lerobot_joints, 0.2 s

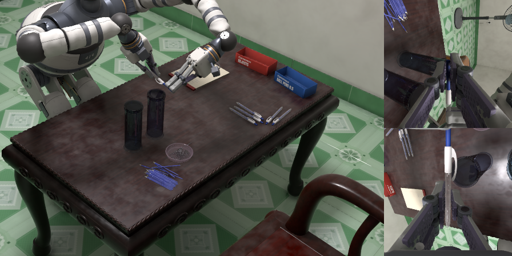R joints -28 141 -95 111 -63 -64 88, 416 -20 254, 13 48 -87, -23 -84 -50, 8. L joints 151 12 39 59 22 -72 170, 523 -30 251, -22 -84 -50, -13 -48 87, 6. Torso joints 272. Camera 1542 -1256 1278, -49 64 -60, 76 64 7
{"right_j1.pos": -28.1, "right_j2.pos": 141.5, "right_j3.pos": -95.2, "right_j4.pos": 111.4, "right_j5.pos": -63.3, "right_j6.pos": -63.9, "right_j7.pos": 87.7, "right_grip.pos": 7, "left_j1.pos": 151.3, "left_j2.pos": 12.0, "left_j3.pos": 39.3, "left_j4.pos": 59.2, "left_j5.pos": 21.8, "left_j6.pos": -71.8, "left_j7.pos": 170.2, "left_grip.pos": 5, "t1.pos": 271.9}

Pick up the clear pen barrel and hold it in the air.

{"right_j1.pos": -28.1, "right_j2.pos": 141.5, "right_j3.pos": -95.2, "right_j4.pos": 111.4, "right_j5.pos": -63.2, "right_j6.pos": -63.9, "right_j7.pos": 87.8, "right_grip.pos": 0, "left_j1.pos": 152.4, "left_j2.pos": 12.9, "left_j3.pos": 39.1, "left_j4.pos": 61.9, "left_j5.pos": 21.8, "left_j6.pos": -70.6, "left_j7.pos": 169.7, "left_grip.pos": 0, "t1.pos": 271.9}
